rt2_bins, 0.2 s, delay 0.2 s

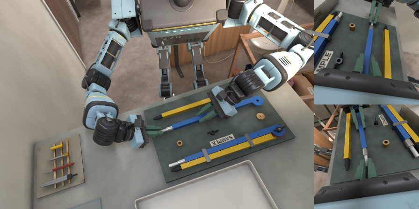R 622 -138 33, -20 76 -62, 97 25 0, 8. L 578 27 32, 20 -74 -64, -97 -26 0, 17. Base. Camera 929 -73 727, -52 -8 -85, 4 99 -12

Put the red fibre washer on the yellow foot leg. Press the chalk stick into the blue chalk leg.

0 128 128 128 128 128 128 255 128 128 128 128 128 128 255 128 128 128
